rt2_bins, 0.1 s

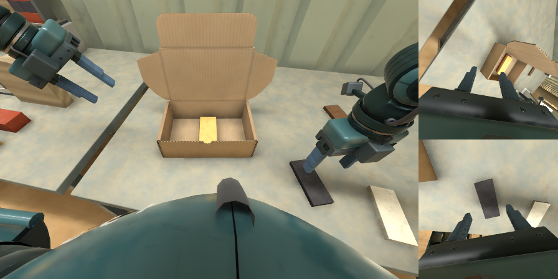R 318 -227 941, 0 0 -100, 23 -97 0, 76. L 401 287 1035, 23 -47 -85, 35 -77 53, 50. Base. Head 6 51. Camera 105 8 1257, 62 7 -78, 11 -99 0

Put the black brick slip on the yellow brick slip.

0 128 128 117 128 128 129 78 128 128 128 128 128 128 139 128 128 128 128 128
